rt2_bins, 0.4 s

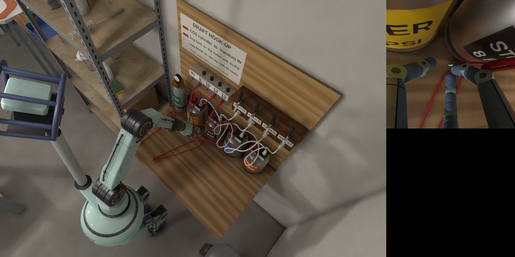R 568 -17 78, 55 -30 -78, -36 -93 10, 20, tips 0 -34 147, 8 5 147, -9 5 147. Base. Camera 4 -505 1444, 36 33 -87, 68 -74 0

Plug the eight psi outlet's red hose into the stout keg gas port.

0 133 114 107 135 130 117 219 128 128 128 128 128 128 128 128 128 128 128 128
